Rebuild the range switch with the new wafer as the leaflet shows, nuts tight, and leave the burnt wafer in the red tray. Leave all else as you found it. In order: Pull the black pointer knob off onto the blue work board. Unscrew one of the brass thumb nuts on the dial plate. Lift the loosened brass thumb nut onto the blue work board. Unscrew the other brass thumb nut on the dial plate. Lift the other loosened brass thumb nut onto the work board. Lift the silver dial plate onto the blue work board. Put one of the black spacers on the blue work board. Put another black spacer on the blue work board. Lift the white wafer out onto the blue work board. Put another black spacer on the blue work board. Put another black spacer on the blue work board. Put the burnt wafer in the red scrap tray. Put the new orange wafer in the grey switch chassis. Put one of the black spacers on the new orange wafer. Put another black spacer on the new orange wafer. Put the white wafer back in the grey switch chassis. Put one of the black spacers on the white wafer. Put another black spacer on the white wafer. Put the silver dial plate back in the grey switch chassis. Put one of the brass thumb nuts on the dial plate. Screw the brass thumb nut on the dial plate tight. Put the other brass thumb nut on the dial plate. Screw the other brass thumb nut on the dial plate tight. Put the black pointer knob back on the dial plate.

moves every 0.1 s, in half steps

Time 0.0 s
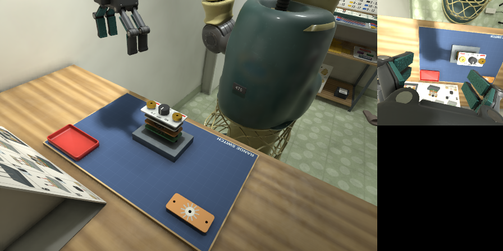C540 R463556392500600500573500431112e506458496

hold
R515504490500518500500e512498489
R539512474500546500500e532494470
R558520461500566500500e547494455
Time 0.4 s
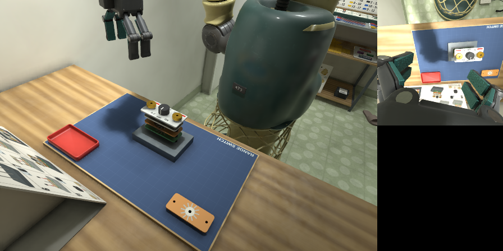C540 R468558388500600500555500416112e510457493

R565524457500574500460e552494451
R562528460500576500460e555496450
R561532462500578500460e557500448
R560536461499576498471e560502445
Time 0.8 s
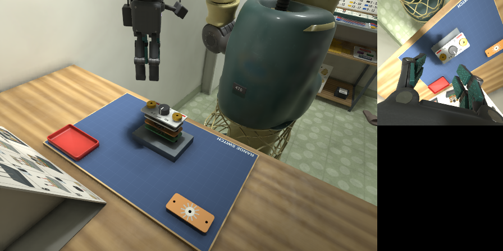C540 R482564379500600501499501400067e522456481

R555542462499576498500e563506442
R545548469500572500500e563508442
R531552480500564500500e536510456
R515538490498544499500e504506478
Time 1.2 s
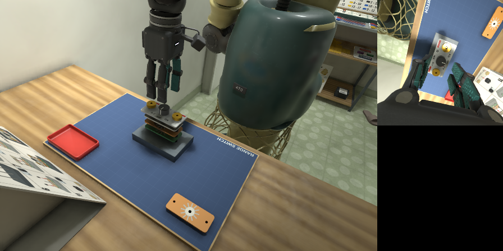C540 R491575373500600501450500413049e534458469

R503516497498518499500e493502496
hold
R502498501500500500500
R502500501500500500492
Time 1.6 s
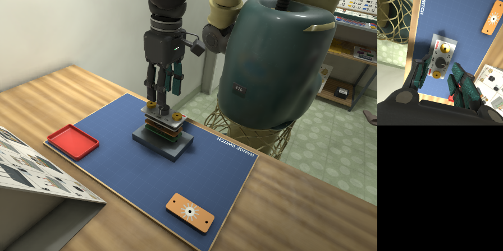C540 R491576373500600500447500416049e534459468

R500518500
R502546499
R503556497
R501544498
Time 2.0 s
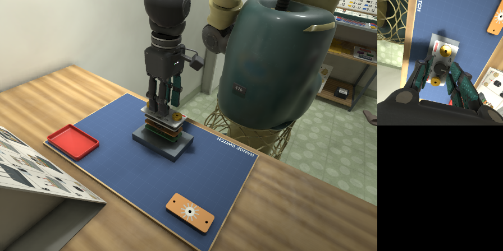C540 R491585372500600500447500415041e533460464

R500522500
hold
R500502500
R500500500500500500460
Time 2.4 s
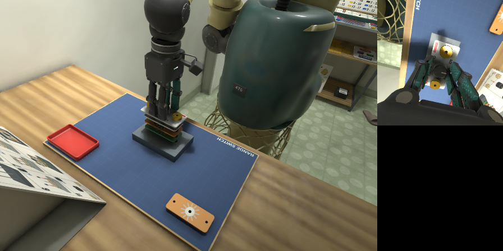C540 R491587372500600500447500415041e532461463

R500500500500500500460
R502500501500500500463
hold
R502498501
R502490501
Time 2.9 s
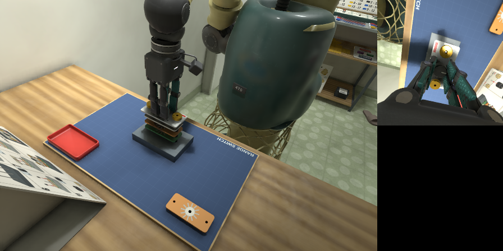C540 R491587372500600500447500415026e532461463

R501480498
R496466493
R486464477
R467474449e475512472
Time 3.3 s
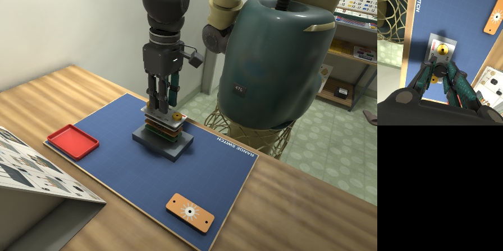C540 R490580370500600500447500415026e532460463

R452490423e460524444
R447506413e456534431
R449518414e457540427
R454542424e459544427
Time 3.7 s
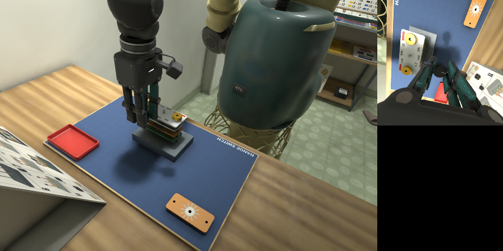C540 R480580355500600501447501415026e523467449

R462568439e460546430
R473588457e466544438
R483600472e473542444
R494600486e478538454
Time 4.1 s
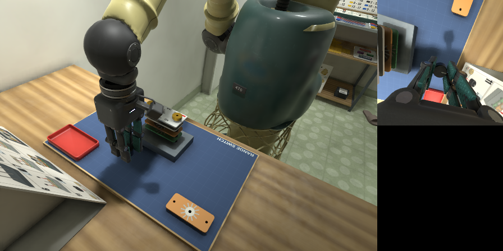C540 R472596343500600501447501415026e515477435

R497592495e482532461
R498566499e489522474
R501538502e494512486
R501514502e499504496
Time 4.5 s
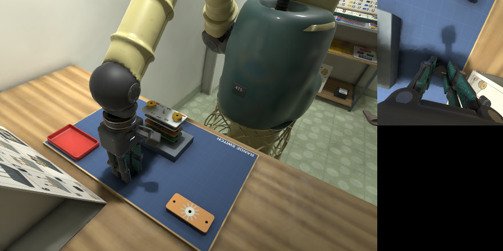C540 R471613341500600500447500415026e512483428

R502504501e500502500
hold
hold
R502502501500500500516
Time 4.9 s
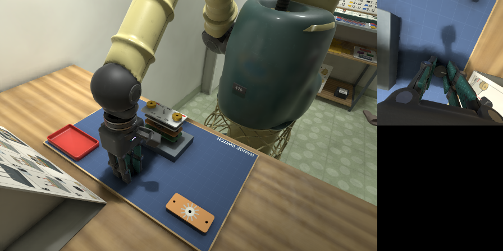C540 R471614342500600500447500415026e512483429

hold
hold
R500500500
R500490500500502500500
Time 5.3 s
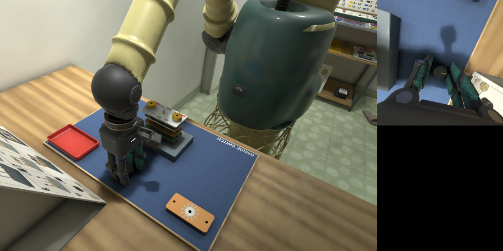C540 R472614342500600500447500415042e512483428

R500458500500508500500e507484517
R501424502500518500500e501470538
R507402506500534500500e518462543
R513400512500544500500e535460544
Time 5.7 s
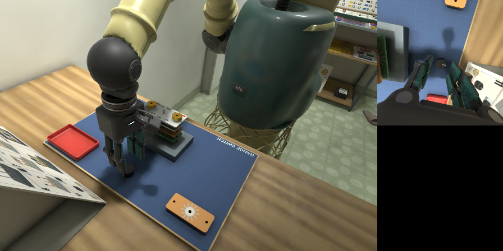C540 R472599342500600500435500424042e514477435

R529406523500548500500e532458555
R541416537500548500500e531456564
R555440552500548500500e536458567
R571464563502548499500e550460565
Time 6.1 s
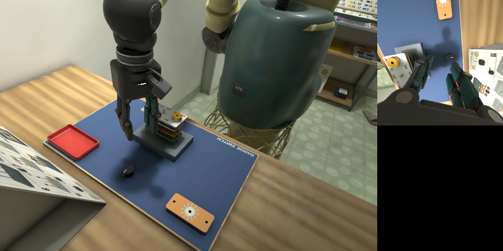C540 R481582350499600499412499453042e522468449

R578484569502548499500e550464563
R576498568501546498500e561470554
R562510558501540498500e567482535
R548516541502532499500e557490519
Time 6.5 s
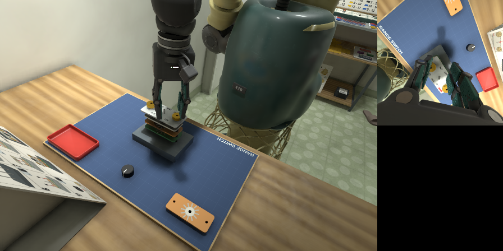C540 R496580364499600499401499486042e537461460

R525512520502516499500
R507506506
R500502500500500500500
R500500500500500500500
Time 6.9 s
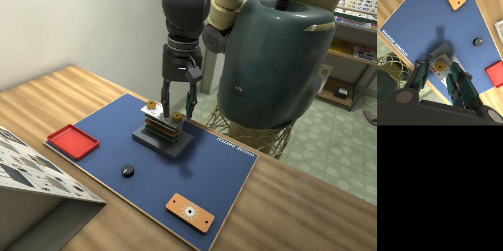C540 R500582367500600500400500493042e541461461

R502502501500500500491
R500516500
R500528500
R500524500
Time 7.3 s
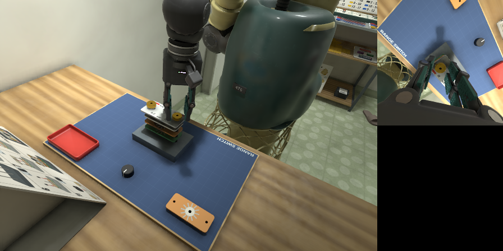C540 R500585367500600500400500493033e540461459

R500514500500500500467
R500506500
hold
hold
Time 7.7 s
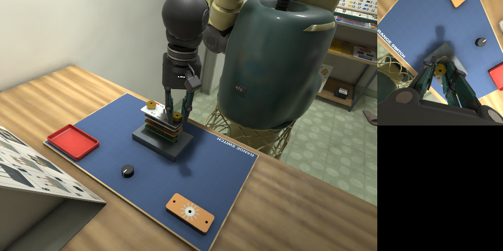C540 R500587367500600500400500493022e540462458

R502502501500488500500
R502502501500446500500e445496517
R502502501500406500500
R500502500500390500500e384502532
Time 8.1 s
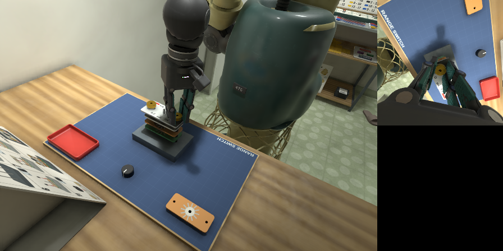C540 R500587367499600500410499457022e530461461

R500502500501386498500
R500502500501384498500
R500500500501386498500e377522526
R500500500501384498500
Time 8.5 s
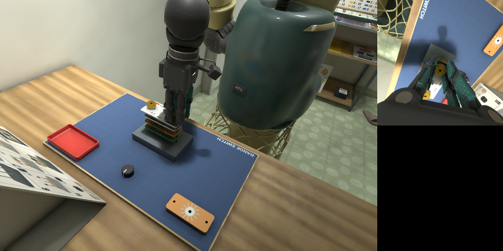C540 R500587367498600500463499407022e506464468

R500500500501384498500e382538519
R500500500501386498500
R500500500501386498500e390550513
R500500500501386498500
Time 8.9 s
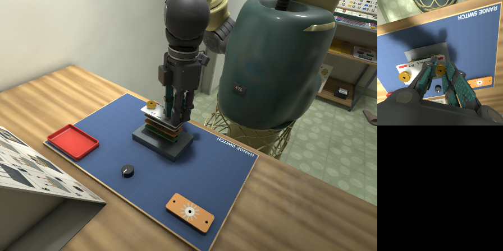C540 R500587367499600500548501412022e482472471

R500500500500386500500e404558507
R500500500500386500500
R500500500501386498500e418560501
R500498500501386498500e421562499
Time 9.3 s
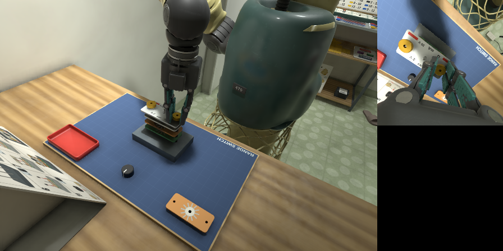C540 R500587367499600500600501491022e463485472

R500498500500388500500e430562498
R500498500500388500500
R500498500500388500500e443562495
R499498502500390500500
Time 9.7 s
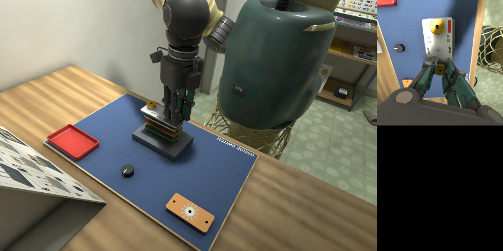C540 R500587367499600500572501570022e450498471

R498498501501390498500e454556493
R499498502502392501500e459554490
R499498502502394501500
R499498502502392501500e467550490
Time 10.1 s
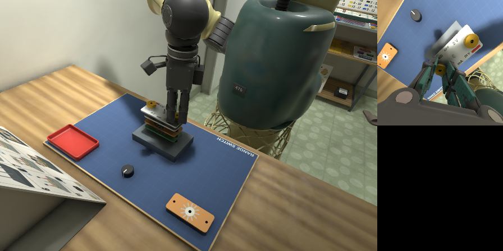C540 R500587367499600500497500600022e441509470

R498498501502392501500
R498498501500394500500e471550491
R498498501499392502500
R498498501499394502500e478544489
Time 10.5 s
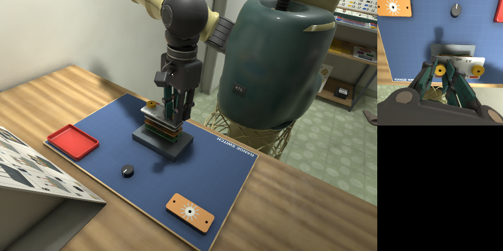C540 R500587367500600500425500566022e434520468

R498498501499394502500
R498498501501396502500e483542489
R498498501501398502500
R497498503499414502500e488532492
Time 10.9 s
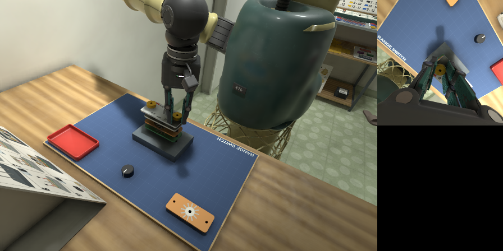C540 R500587367500600500400500502022e430530465

R497498503499454502500
hold
hold
R498498501502502501514
